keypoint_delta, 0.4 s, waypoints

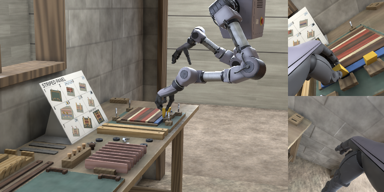R 249 360 2855, 0 100 0, -88 0 47, 96, tips 15 -12 123, 26 105 124, 5 106 125, -16 106 122, -40 102 103. L 108 507 2171, -6 99 14, 95 10 -29, 9, tips 15 -35 124, 22 -59 125, 5 -59 124, -12 -43 55, -28 -40 51. Base. Camera 597, 0 20 98, 100 -1 0

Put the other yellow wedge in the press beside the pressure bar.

R500500500t500500500i500500500r500500500 L507505513484500481501502475t505467484i499517492m500515492r500501501l500500500 B500500500
